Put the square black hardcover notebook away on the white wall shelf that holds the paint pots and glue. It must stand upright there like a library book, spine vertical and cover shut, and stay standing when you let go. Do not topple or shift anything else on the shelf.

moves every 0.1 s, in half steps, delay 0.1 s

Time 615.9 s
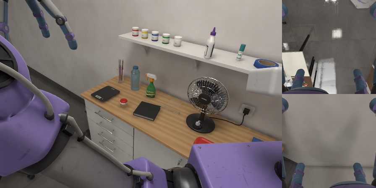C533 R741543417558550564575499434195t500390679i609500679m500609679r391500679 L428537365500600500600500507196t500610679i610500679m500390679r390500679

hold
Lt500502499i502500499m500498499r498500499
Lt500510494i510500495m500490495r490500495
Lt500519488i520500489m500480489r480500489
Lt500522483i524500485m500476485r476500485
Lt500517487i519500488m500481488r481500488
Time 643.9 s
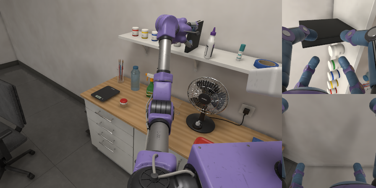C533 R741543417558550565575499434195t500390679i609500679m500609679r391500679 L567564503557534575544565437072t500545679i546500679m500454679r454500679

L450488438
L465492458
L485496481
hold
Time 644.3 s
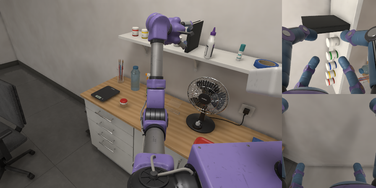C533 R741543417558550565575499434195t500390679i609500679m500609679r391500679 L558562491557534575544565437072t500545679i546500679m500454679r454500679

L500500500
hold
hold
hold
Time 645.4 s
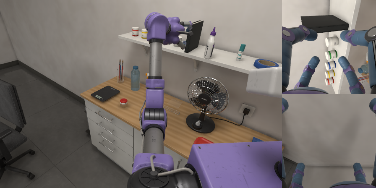C533 R741543417558550564575499434195t500390679i609500679m500609679r391500679 L558562491557535574543564437072t500545679i546500679m500454679r454500679

done
